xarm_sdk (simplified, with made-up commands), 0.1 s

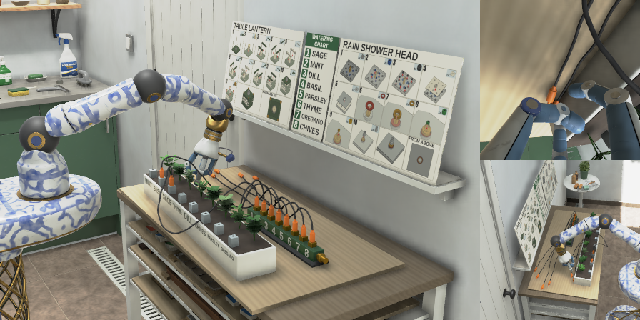R 549 -20 908, -38 2 -93, -93 4 38, 26, tips 0 21 109, 18 10 142, -18 10 142. Base. Camera -369 -1752 1623, 50 81 -31, 85 -53 0
arm.set_servo_cartesian([549.2, -19.9, 908.0, 157.9, 0.4, -92.4])
arm.set_gripper_position(155)
arm.move_thumb(0.0, 20.8, 108.9)
arm.move_index(18.4, 10.5, 142.3)
arm.move_middle(-18.3, 10.4, 142.3)
base.move(0.0, 0.0, 0.0)

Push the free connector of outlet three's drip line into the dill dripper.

arm.set_servo_cartesian([549.1, -20.0, 908.3, 157.9, 0.4, -92.4])
arm.set_gripper_position(215)
arm.move_thumb(0.0, 27.7, 100.3)
arm.move_index(22.4, 12.5, 146.3)
arm.move_middle(-22.3, 12.4, 146.3)
base.move(0.1, 0.2, 0.0)
